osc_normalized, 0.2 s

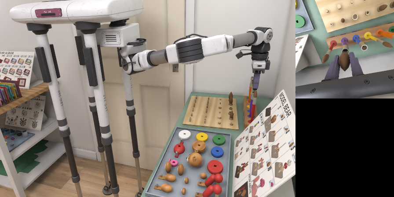R 803 87 213, 1 1 -100, 1 100 1, 25. Base. Camera 686 -1002 615, -33 85 -41, 94 33 -6

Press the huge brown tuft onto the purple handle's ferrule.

[0.004, 0.005, -0.021, 0.000, 0.000, 0.000, 1.00, 0.000, 0.000, 0.000]
